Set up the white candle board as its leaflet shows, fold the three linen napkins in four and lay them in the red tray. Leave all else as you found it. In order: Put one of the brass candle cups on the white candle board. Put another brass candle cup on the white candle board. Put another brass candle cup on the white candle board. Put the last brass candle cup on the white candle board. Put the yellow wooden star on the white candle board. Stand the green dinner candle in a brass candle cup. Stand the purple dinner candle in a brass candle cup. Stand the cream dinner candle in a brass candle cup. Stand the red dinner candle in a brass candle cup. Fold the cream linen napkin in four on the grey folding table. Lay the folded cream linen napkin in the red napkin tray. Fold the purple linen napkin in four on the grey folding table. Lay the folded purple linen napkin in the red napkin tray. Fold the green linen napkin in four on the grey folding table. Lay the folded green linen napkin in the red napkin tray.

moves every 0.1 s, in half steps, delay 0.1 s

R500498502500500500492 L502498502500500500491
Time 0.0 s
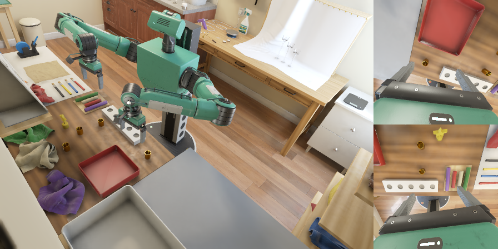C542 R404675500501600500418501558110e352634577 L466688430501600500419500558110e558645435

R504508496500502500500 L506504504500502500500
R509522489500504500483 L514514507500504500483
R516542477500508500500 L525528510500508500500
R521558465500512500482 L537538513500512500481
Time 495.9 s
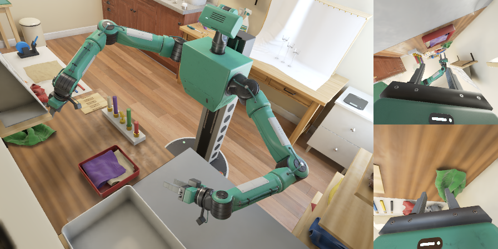C542 R362704467455589504480494402047e414627551 L510688374422531554438448441055e634674392

R469512512504496506505 L517506485531490488500e502496500
R467512512504498506500 L517508485531490488500e502502502
R467512512506498504500 L517508487529488488500
R469512512504496506500 L517508485529488488500
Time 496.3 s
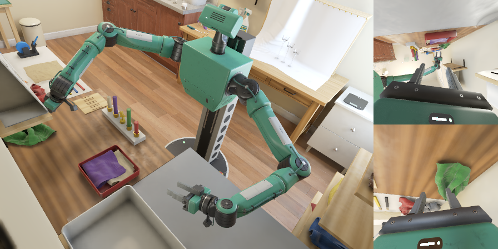C542 R354707469451587506483497402052e414629550 L514690370420526555440471426055e635673392

R469510512504496506500e496530496 L515506487531490488500
R473510510504496504500 L513504489527492490500
R477510510504498504500 L513504489521492492500e498516504
R483504507502498504500 L511502493517494493500e498520506
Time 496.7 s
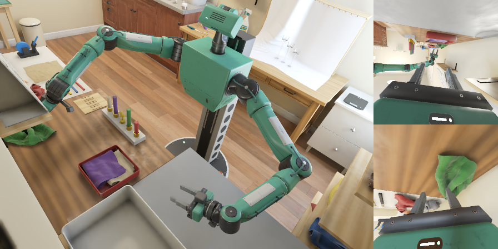C542 R348710471447585507486500401052e414633549 L517691367419522554444493418055e637673393

R490502505 L506502496510496495500e496516504
R496500504500500502500 L502500500504498498500
hold
hold
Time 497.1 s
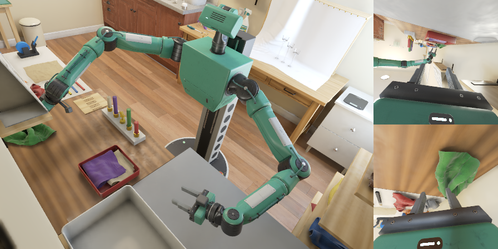C542 R346711472446584508486500401052e414634548 L518692366418521553446500416055e637676394

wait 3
L500496504
hold
R500498504
hold
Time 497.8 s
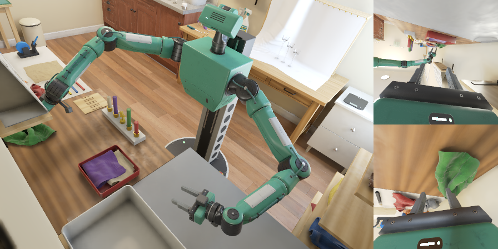C542 R346711472446584508486500401052e414634548 L518692366418521553446500416055e637676394

hold
R496504500500498498500
R492510497500496496500
R486516495498496496500
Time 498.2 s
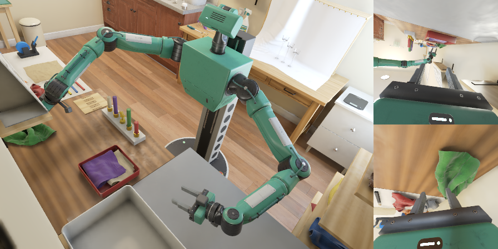C542 R345711472447584507487501401052e414635548 L518692366418521553446500416055e637676394

R482520495498494494496
R480522495500492494500
R478524494498492494500
R478526494498494494500
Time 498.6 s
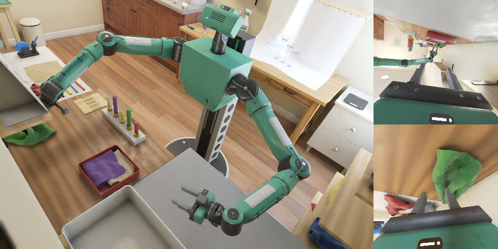C542 R341716470450587505492501400048e414639545 L518692366418521553446500416055e637676394

R480526497498496496500
R482526497
R484528501500498500497
R486524503500500500497
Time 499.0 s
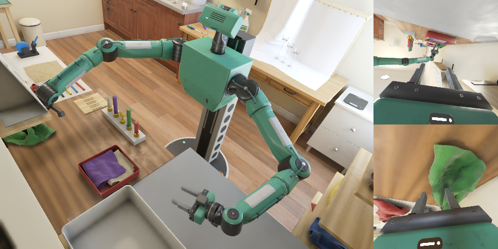C542 R337723469453588503495500400048e415646541 L518692366418521553446500416055e637676394

R490520503500500500500
R494514504
R496508502
R498502502
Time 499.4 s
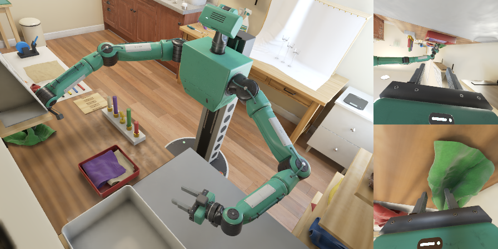C542 R334727469453588503495501400045e416651538 L518692366418521553446500416055e637676394

hold
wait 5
R502498504
hold
hold
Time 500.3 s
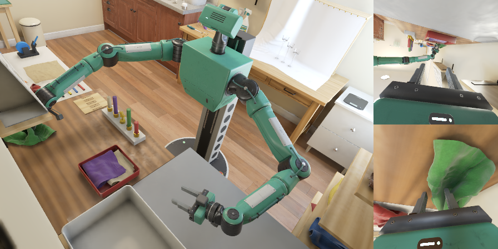C542 R334727469453588503495501400045e416651537 L518692366418521553446500416055e637676394

hold
R502498502500500500460
R502498502500500500460
R502498502500500500460
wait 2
R502498504500500500474
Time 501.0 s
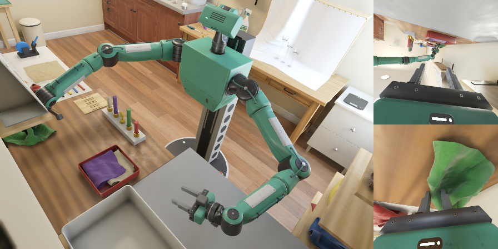C542 R334727469453588503495501400016e416651537 L518692366418520553446500416055e637676394

hold
hold
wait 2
R510486507
R521470512
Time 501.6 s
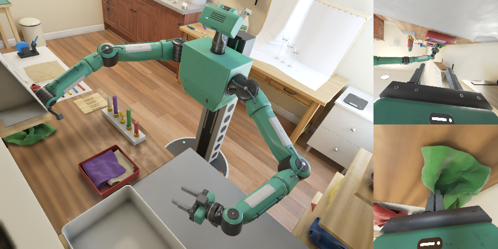C542 R334727469453588503495501400002e416651537 L518692366418521553446500416055e637676394

R533452516e489454537 Le492504497
R543440519e489444539
R547432520
R547432520
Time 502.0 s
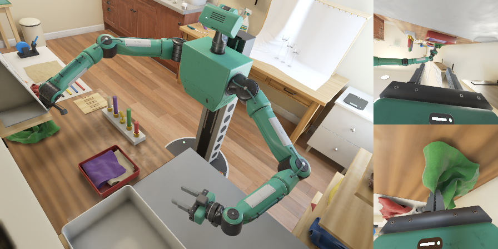C542 R340718472452588503495501400002e414641546 L518692366418521553446500416055e637676394

R545430519500506498500
R543426519498512496500
R541424517498514496500e505458518
R539426517500514496500e507458513
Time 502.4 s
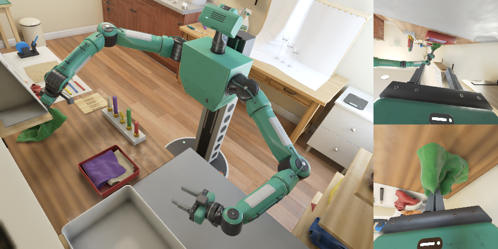C542 R350703475453588504491500400002e413631556 L518692366418520553446500416055e637676394

R541424517500512496500e507460513
R541424517500514496500
R539426515500514496500
R541426511500514496500
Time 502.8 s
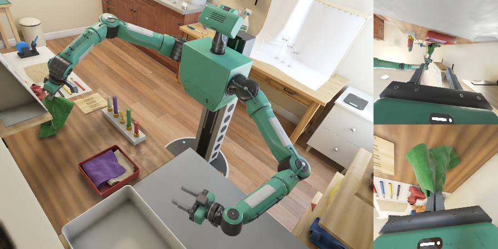C542 R359686478456590509481500402002e414621561 L518692366418520553446500416055e637676394

R542424507498514494500
R540424501499514492500e513464493
R541426493497516492500e513466483
R541428487495516492500e514470479
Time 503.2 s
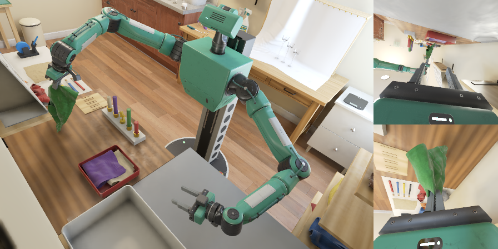C542 R368670479461591512471500404002e417613563 L518692366418521553446500416055e637676394

R541428485495516490500
R541426485495516488500
R541426485495516488500
R541428483495516490500
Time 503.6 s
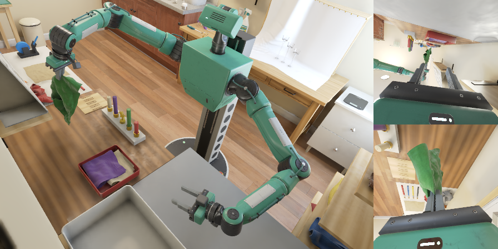C542 R377654475470595512459499409002e420607559 L518692366418520553446500416055e637676394

R541428483495516490500e520470467
R544428481497516490500e523470464
R548432477495516490500e523472462
R552440474495516490500
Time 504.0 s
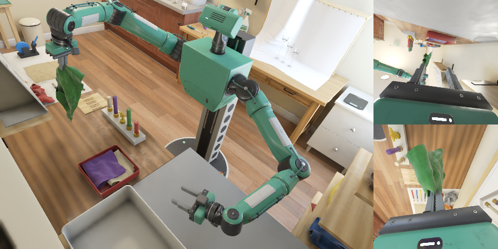C542 R386638471479597512448500414002e424600553 L518692366418521553446500416055e637676394

R557448468495518490500
R561460460495518492500
R564472455494518494500
R566480453494518496500e523486456
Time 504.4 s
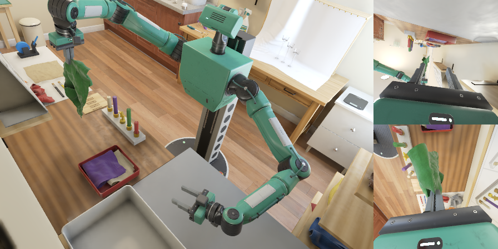C542 R399626463488599510437500422002e429596545 L518692366418521553446500416055e637676394

R568486453494518496500e525486458
R568486453494518496500e525492456
R566486451492518493500e526496452
R566486449492518493500e528494452
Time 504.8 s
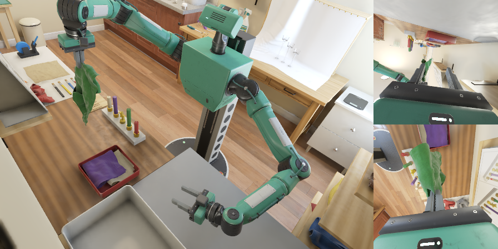C542 R414623451492599508427500432002e434593536 L518692366418520553446500416055e637676394

R566486451494518496500e530494452
R568486453494518496500e532496450
R568488453494518496500e534498452
R568490453494516496500e534498452
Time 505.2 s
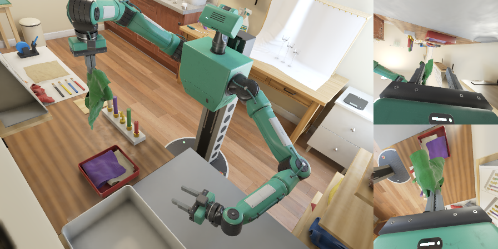C542 R430620438498600503417500444002e442591525 L518692366418520553446500416055e637676394

R570492453494514496500e536500451
R570496455e540502451
R569496457498504498500e542502449
R571498457e544504449
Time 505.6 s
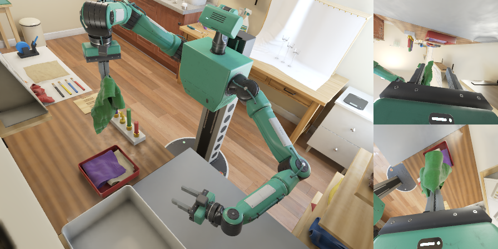C542 R444619428500600501413500450002e448590518 L518692366418521553446500416055e637676394

R571502459e546506449
R569504461e548508449
R571502461e552510448
R571502459e558512446
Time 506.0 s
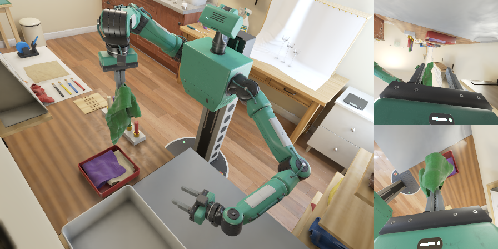C542 R459619418500600501413501451002e458590508 L518692366418521553446500416055e637676394

R571502459e564514447
R569502461e568518447
R563502467e564520451
R552502472e559520456
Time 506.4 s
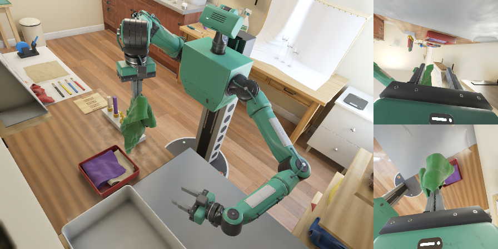C542 R475620408500600501413501451002e471592497 L518692366418520553446500416055e637676394

R538502481
R525502490
R510500499
hold
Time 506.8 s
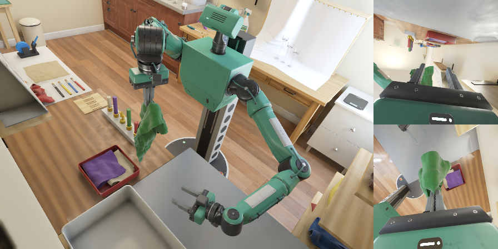C542 R484621402500600500413501451002e480595491 L518692366418520553446500416055e637676394

hold
hold
hold
hold
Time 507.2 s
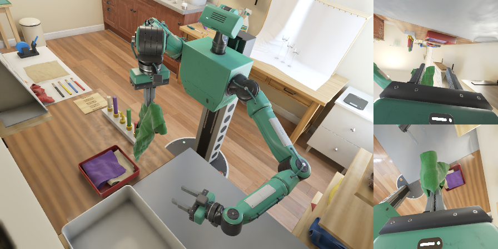C542 R484621402500600500413501451002e480595491 L518692366418521553446500416055e637676394

hold
hold
R499498508
hold
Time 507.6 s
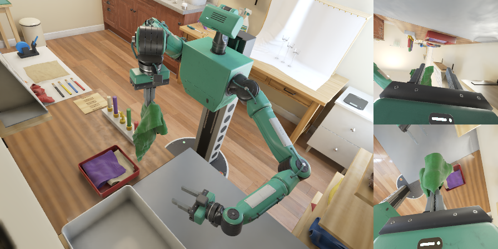C542 R484621402500600500413501451002e480595491 L518692366418520553446500416055e637676394

hold
hold
hold
R500500504
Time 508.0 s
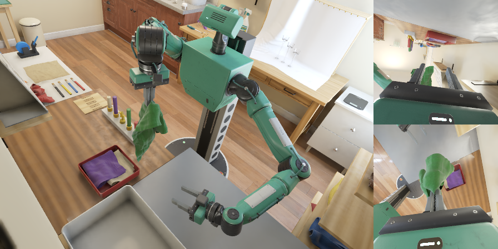C542 R484621402500600500413501451002e480595491 L518692366418520553446500416055e637676394

hold
R502508504
R502516506
R500526504
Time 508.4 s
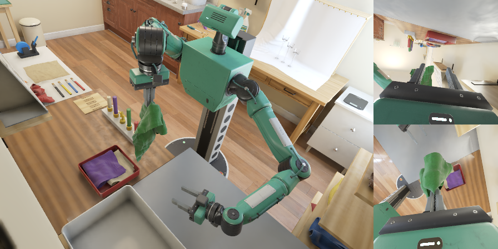C542 R484621402500600500413501451002e479595491 L518692366418520553446500416055e637676394

R500532504
R502538504
R502540502e488512497
R502540502
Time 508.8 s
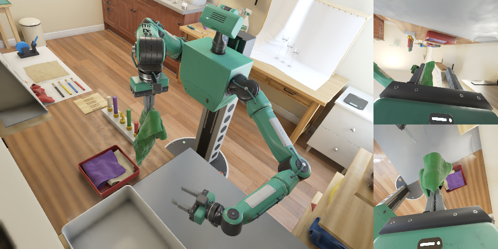C542 R484629402500600500413500451002e474597492 L518692366418520553446500416055e637676394

R502538504
R500540502
R500538502
R502534502
